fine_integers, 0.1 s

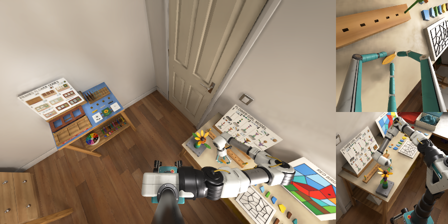R 172 -524 24, -39 -41 -82, -91 30 28, 36, tips 0 -25 199, 21 12 199, -21 13 199. Base. Camera 49 -10 1156, 49 1 -87, 2 -100 -1
17233,-52435,2397,15715,-19942,1167,3638,0,-2461,19928,2122,1220,19900,-2125,1258,19944,0,0,0

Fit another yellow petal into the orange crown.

17179,-52396,1797,15725,-19955,1166,3654,0,-2465,19925,2156,1228,19908,-2135,1275,19942,5,-7,-1
